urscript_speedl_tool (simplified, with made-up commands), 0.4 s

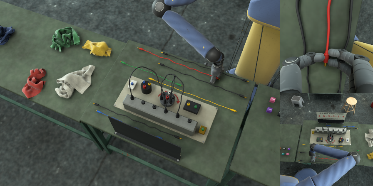R 371 1760 1029, 9 100 2, 49 -6 87, 8, tips 0 -16 158, 15 14 160, -15 15 160. Base. Camera 2623, -8 88 47, 100 9 0

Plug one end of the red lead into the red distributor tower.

speedl(in_tool([-0.003, 0.001, -0.106, 0.02, -0.03, 0.39]), a=5)
rq_move(255)
set_thumb([0.000, 0.000, 0.000])
set_index([0.000, 0.000, 0.000])
set_middle([0.000, 0.000, 0.000])
set_base([0.000, 0.000, 0.000])
